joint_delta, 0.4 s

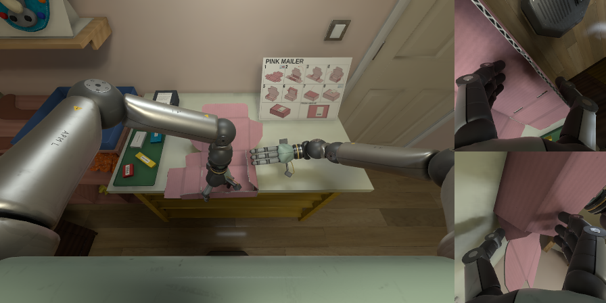R joints 66 48 -113 77 6 50 22, 535 -122 80, 3 96 -29, -53 27 80, 87, tips 0 -54 145, 23 53 146, 0 50 146, -23 50 146. L joints 84 9 -115 95 -71 -3 134, 413 42 28, -11 10 -99, -74 66 14, 87, tips 0 54 145, 23 -49 147, 0 -51 146, -23 -56 146. Torso joints 794. Base. Head 0 55. Camera 123 -2 710, 57 0 -82, 0 -100 0

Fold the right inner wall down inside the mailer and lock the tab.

R460399549316485643554499t500502500i500497501m500500500r500500500 L486476488453488534478511t500499500i500490500m500488499r500520502 T499 B500500500 E499500
